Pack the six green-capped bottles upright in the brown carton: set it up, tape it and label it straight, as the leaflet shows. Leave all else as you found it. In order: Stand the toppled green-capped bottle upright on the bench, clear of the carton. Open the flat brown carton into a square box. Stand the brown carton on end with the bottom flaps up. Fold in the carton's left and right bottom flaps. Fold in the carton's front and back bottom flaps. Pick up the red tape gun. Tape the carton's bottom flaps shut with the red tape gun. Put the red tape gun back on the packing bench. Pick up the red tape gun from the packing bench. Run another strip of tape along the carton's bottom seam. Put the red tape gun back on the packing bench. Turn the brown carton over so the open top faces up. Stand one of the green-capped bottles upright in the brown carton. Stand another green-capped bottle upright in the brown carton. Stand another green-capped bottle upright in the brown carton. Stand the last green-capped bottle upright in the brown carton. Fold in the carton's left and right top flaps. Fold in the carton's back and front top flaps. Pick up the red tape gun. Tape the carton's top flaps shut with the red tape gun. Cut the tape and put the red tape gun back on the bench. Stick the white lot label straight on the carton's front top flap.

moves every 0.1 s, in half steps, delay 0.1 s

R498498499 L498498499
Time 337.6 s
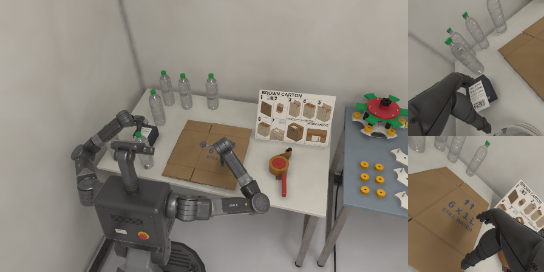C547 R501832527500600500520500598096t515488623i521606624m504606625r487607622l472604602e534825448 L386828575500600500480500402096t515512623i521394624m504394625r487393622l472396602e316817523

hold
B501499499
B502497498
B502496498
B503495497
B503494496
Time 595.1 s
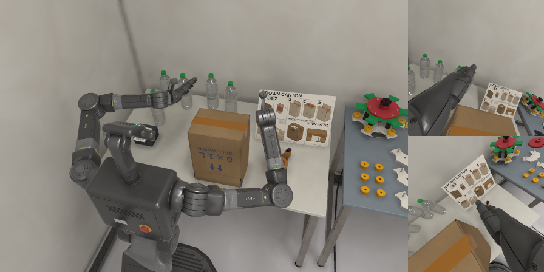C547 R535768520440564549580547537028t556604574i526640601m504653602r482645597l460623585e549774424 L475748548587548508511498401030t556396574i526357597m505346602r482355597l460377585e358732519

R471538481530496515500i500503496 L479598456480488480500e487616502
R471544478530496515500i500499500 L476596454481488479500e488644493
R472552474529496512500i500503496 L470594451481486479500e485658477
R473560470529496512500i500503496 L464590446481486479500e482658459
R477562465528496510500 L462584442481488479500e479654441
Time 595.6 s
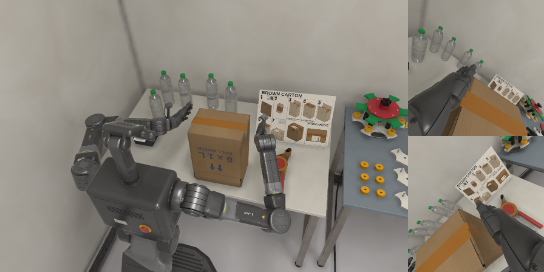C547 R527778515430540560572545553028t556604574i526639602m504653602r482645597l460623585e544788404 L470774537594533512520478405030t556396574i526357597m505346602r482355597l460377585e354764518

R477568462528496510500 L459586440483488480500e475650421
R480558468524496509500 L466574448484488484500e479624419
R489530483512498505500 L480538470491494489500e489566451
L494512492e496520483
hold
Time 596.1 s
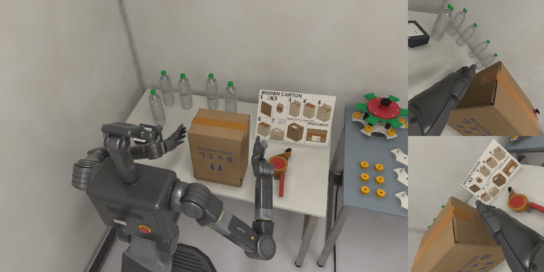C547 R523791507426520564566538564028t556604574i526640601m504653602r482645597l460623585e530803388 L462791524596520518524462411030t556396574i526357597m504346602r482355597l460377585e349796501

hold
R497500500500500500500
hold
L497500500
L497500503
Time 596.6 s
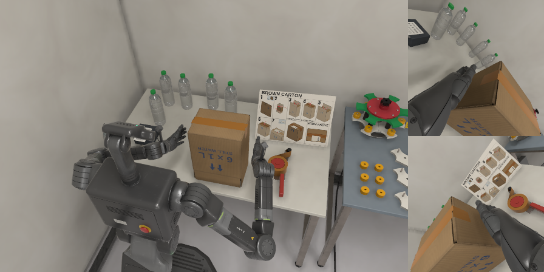C547 R523792507426520564566538564028t556604574i526640601m504653602r482645597l460623585e530803388 L462792524596520517524461411030t556396574i526357597m504346602r482355597l460377585e349797501

hold
hold
hold
R483524511511500496500 L517524501511500496500e515540470
R468550523522500492500 L535550498524498494500e529574438
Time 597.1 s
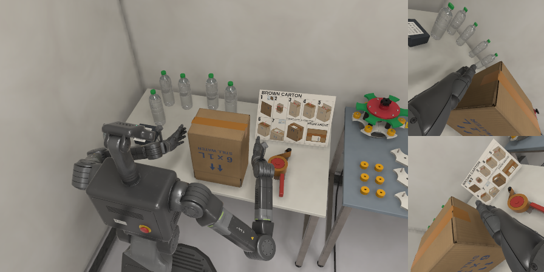C547 R523792507426520564566538564028t556604574i526640601m504653602r482645597l460623585e530803388 L462792525596520517524461411030t556396574i526357597m504346602r482355597l460377585e349796501

R462558526526500493500 L542558496526498493500e534584422
R465548523521500494500 L538546495524498494500e534572422
R467532517514500496500 L534532494514500496500e534554437
R468512513 L529514493505500497500
R468504510 L526504493
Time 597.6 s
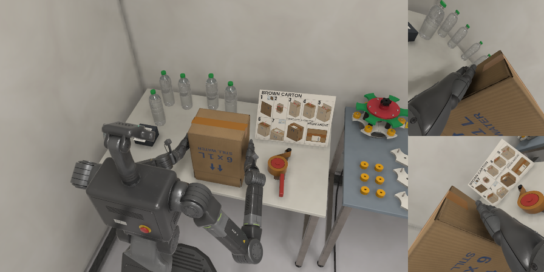C547 R514804513427512567568522570028t556604574i526641601m504653602r482645597l460623585e518813389 L472804524597512521523478405030t556396574i526357597m504346602r482355597l460377585e357814484

R471494510497500500500 L524496494t499499500
R478474508486500504500i500501498 L517474499486498504500
R481452507472498508500t499500501i500500499 L513452500472500508500e536474538
R484442510465498510500t499500501i500497503r501499501 L513444500465502510500e544466547
R484444510464498509500i501499500m501498502 L513448500464502512500t501501500e551466545
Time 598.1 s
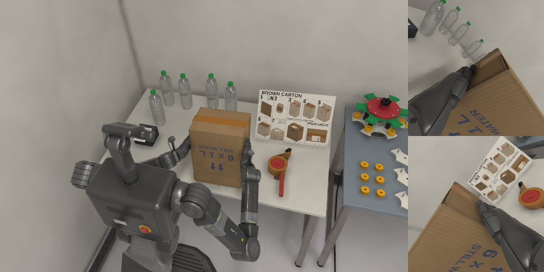C547 R511800515427516567568530567030t555604573i526644596m504655601r481646596l460623584e518814393 L476799524597515521525470408029t555396574i526357597m504346602r482355597l460377585e363813486

R485458508464498509500i501496503r501498502l501500501 L513462500463502513500e553468537
R485472508464496509500t501499501i502496503r501498502 L512474502463502513500t500501501e550470531
R484482510464496509500i502499499m501498502 L512484502464502514500t500500501
R484488510465498507500t501499502i503500498m501498502r501499502 L512492502464502514500t501501501
R484496510467498509500i503500497r501498502 L512498502464502514500t500500501
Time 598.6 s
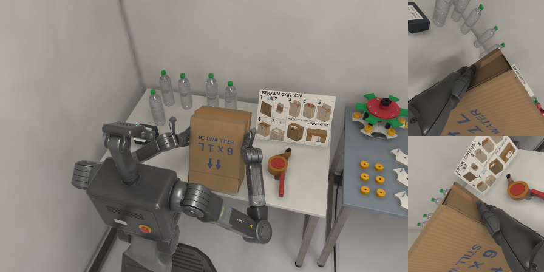C547 R511792516425530559564557552029t555604574i526644597m504654601r482645597l460623585e530806408 L476791526595529513528444422029t555396574i526357597m504346602r482355597l460377585e372806494

R485504511465496510500t501499501i503500497m501498503 L512508505464504514500
R485512511464496509500t502499501i502499498m501498503 L512512505466504513500
R486514514464496509500i501502495 L513518503464502512500e534478513
R486522514465496510500i499501500r500498503l499500500 L513526503463502513500t501501500
R485530511465498510500t502498501i498502500l500498502 L512532505464504514500
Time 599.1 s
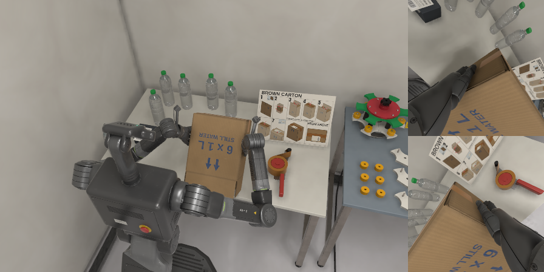C547 R511795519422540548558576530030t555604574i529644594m504654601r483645597l461623585e535798421 L477794529592539501533424443029t556396575i526357597m504346602r482355597l460377585e379802497

R485536511465498510500i498498505 L512538502466504513500e524480512
R485540511465496510500 L512542502464502512500t500500501e516474519
R484546513465496510500t502498502l499500500 L510550503463502513500t502501500l499500500e517478514
R483552514465496510500t501499502r499498502l499501499e494484545 L510556503464504512500t500500501e518478513
R486560514465498510500m499498502l499501498e496480541 L512562502466504513500e518478513
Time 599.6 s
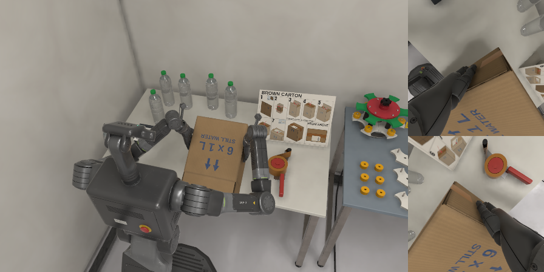C547 R512806521418546534550586504030t554604574i527644596m506654602r484645597l461622586e534795432 L477806532588545487540413471030t556396574i526357597m504346602r482355597l460377585e382798500

R487568512465498510500t503498501r498498502e488486545 L512570502464504512500e525480508
R487578512465498510500l500500499e476496550 L512580502464504512500t499500500
R485584511465498510500t504498501m499497503l500500501e469500555 L512586502464504512500t499500500
R485582511471498510500i500499502l500500501 L511582499470504511500t499500500
R488568508477498509500 L508570496477504509500e536478504
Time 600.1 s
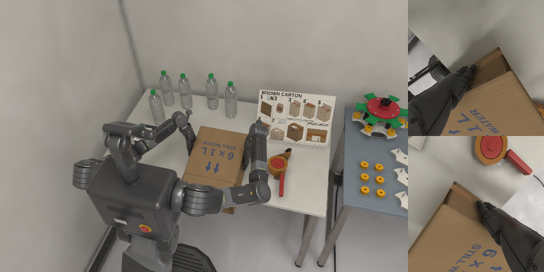C547 R512826524414547519542587476030t555604574i527644596m505654602r483645598l460623584e531793443 L477826534584546471548412499030t556396574i526357597m504346602r482355597l460377585e387795501

R503538500486496504500t503498501 L494538498488502505500t499499500e509482511
R515512492t503498501i500497503l500501498 L476510501
R521500484507500498500t501499500i500499501 L470498498507502498500
R521494481517502496500t499501499i500501499m500501499r501501499 L470496495517502496500t501500500
R510494479528500492500t498502499m501502498r501502498l500501499 L479494488526500493500
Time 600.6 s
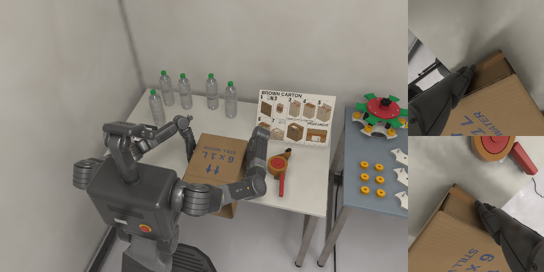C547 R515836523412546514540586468029t558602575i527642599m504651604r481643599l460623586e528792447 L474835535582546466550414506029t555396574i526357597m505346602r482355597l460377585e386794502

R500494479533500491500 L486494483533500491500
R494494476535500490500i500501498 L488494480535500490500t501500500
R494492476535500490500t501500500l499501498 L488494480535500490500
R494492476536500488500t499500500 L490494478536500488500
R494494479536500488500t501499500i500501498e501522425 L490494478534500487500t497499500
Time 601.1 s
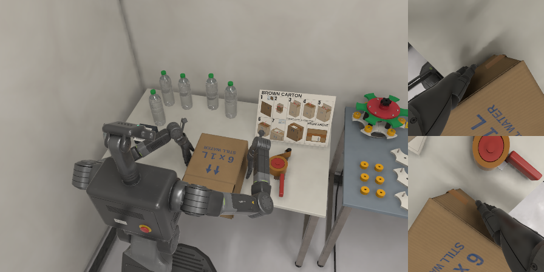C547 R516835518416547527547588493029t556604574i527643598m505653602r482645597l460623585e533798428 L471835531585548479544412481030t557396574i526357597m505346602r482355597l460377585e373803498

R494494479535500490500t499500500l500501499 L490494478533500489500e463530469
R494494476536500491500 L490494481535500490500
R495494478536500491500t497501500 L491496479535500490500t501500500
R494498479535500490500t498501500l500502498 L491498479536500488500
R493500481535500490500t501500500 L491502479536500488500
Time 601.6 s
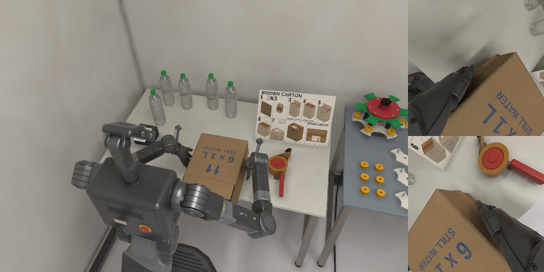C547 R515833513420543542555581521029t556603574i526641600m505653602r482645597l460623585e533802409 L469833526590544494536419453029t554395574i526357597m505346602r482355597l460377585e363810490

R490504481535500490500t501500500 L493504481533500489500t501501500
R490506481535500490500 L493508481533500489500
R491508482535502490500t499500500 L494510482536500488500t499500500e475522461
R491510482536502491500 L494510482536498488500e478522458
R490512484536500491500 L496510483536500488500e483524452
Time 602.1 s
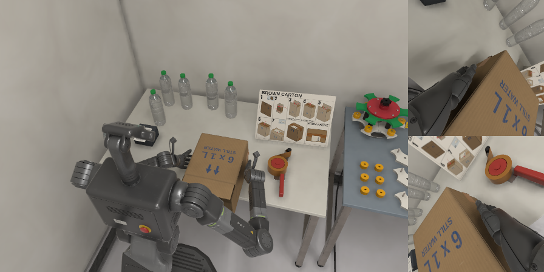C547 R514834508424535555562564545028t556604574i526641600m505653602r482645597l460624585e528806392 L467835522594535507529436429030t556396574i526357597m505346602r482355597l460377585e356816480

R490512484535500490500 L496512483536500488500e489530436
R492510485535500490500 L496512483535500490500e496534418
R492510485535500490500 L496512483535498490500e502534408
R492512485535500490500 L496512483534498487500e509530403
R493514486535500490500e442532482 L494512485534498487500e513524404
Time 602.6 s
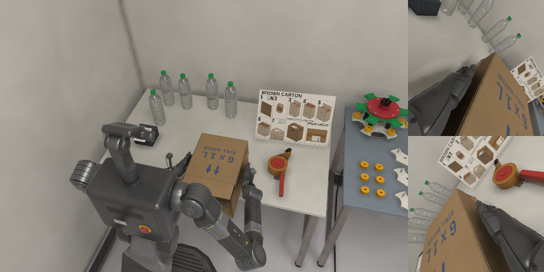C547 R512837504426522564566541563028t555604574i526641600m505653602r482645597l460624585e521808381 L467837517596522516524460412029t555396574i526357597m505346602r482355597l460377585e353824463

R495512488533502489500e404554493 L493510486532500490500
R494506492522502492500 L495508490521500494500
hold
hold
hold
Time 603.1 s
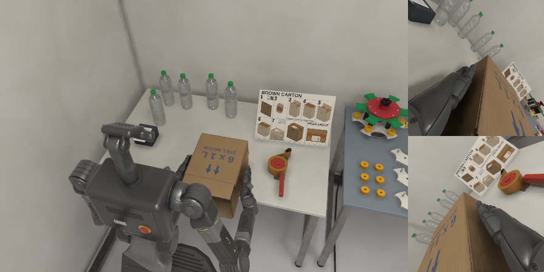C547 R511839501428511569569521569028t555604574i526641600m505653602r482645597l460624585e506816378 L466839514597511520522479405029t555396574i526357597m505346602r482355597l460377585e356827445

R499500502
hold
hold
L499498504
hold
L500500503
